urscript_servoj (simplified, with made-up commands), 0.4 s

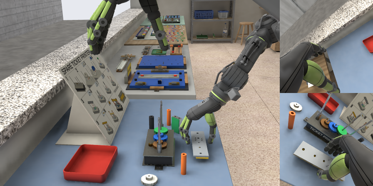R joints 92 81 -122 133 30 -49 80, 378 -291 35, 0 9 -100, 100 -3 0, 54, tips 15 12 125, 21 81 126, 4 81 125, -13 81 122, -28 83 109. L joints 111 20 -73 79 -107 98 -124, 551 66 410, 0 0 -100, -100 0 0, 96, tips 15 12 123, 21 -106 124, 4 -106 125, -13 -107 122, -28 -104 102. Torso joints 416. Base. Camera 503 619 513, 6 -94 -33, -100 -5 -3
right: servoj([1.6061, 1.4217, -2.1374, 2.3213, 0.5277, -0.8588, 1.3964])
right: rq_move(112)
right: set_thumb([0.015, 0.012, 0.125])
right: set_index([0.021, 0.081, 0.126])
right: set_middle([0.004, 0.081, 0.125])
right: set_ring([-0.013, 0.081, 0.122])
right: set_little([-0.028, 0.083, 0.109])
left: servoj([1.9427, 0.3572, -1.2797, 1.3860, -1.8606, 1.7078, -2.1707])
left: rq_move(0)
left: set_thumb([0.015, 0.012, 0.123])
left: set_index([0.021, -0.106, 0.124])
left: set_middle([0.004, -0.106, 0.125])
left: set_ring([-0.013, -0.107, 0.122])
left: set_little([-0.028, -0.104, 0.102])
set_torso([0.416])
set_base([0.000, 0.000, 0.0000])

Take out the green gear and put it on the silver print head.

right: servoj([1.7474, 1.5019, -2.0065, 2.4005, 0.8263, -0.9907, 1.1941])
right: rq_move(111)
right: set_middle([0.004, 0.082, 0.125])
right: set_little([-0.028, 0.084, 0.109])
set_base([0.000, 0.000, -0.0003])
